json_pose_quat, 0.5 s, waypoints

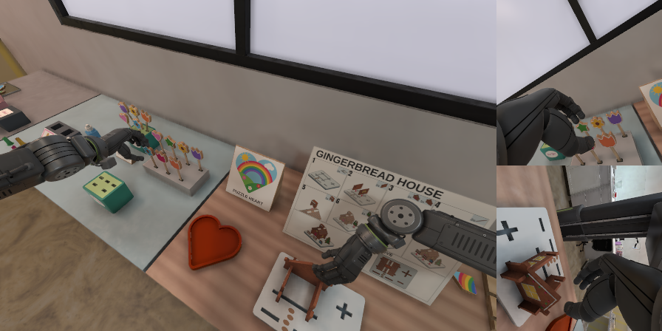R 326 -157 169, 25 56 -79, -95 32 -7, 29, tips 13 18 104, 17 60 106, 3 60 106, -11 61 102, -23 62 92. L 542 341 301, 38 -25 -89, -92 3 -40, 29, tips 13 -18 104, 18 -60 105, 4 -60 105, -11 -60 102, -23 -62 92. Base. Camera 133 8 700, 69 6 -72, 9 -100 0
{"right": {"position": [0.326, -0.157, 0.169], "rotation": [0.281, -0.561, 0.762, 0.163], "gripper": 0.029, "thumb": [0.013, 0.018, 0.104], "index": [0.017, 0.060, 0.106], "middle": [0.003, 0.060, 0.106], "ring": [-0.011, 0.061, 0.102], "little": [-0.023, 0.062, 0.092]}, "left": {"position": [0.542, 0.341, 0.301], "rotation": [0.055, -0.660, 0.714, -0.228], "gripper": 0.029, "thumb": [0.013, -0.018, 0.104], "index": [0.018, -0.060, 0.105], "middle": [0.004, -0.060, 0.105], "ring": [-0.011, -0.060, 0.102], "little": [-0.023, -0.062, 0.092]}, "base": [0.000, 0.000, 0.000]}

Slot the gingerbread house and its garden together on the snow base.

{"right": {"position": [0.327, -0.154, 0.170], "index": [0.017, 0.060, 0.105]}, "left": {"position": [0.543, 0.344, 0.300], "little": [-0.023, -0.063, 0.092]}, "base": [-0.005, -0.022, -0.031]}
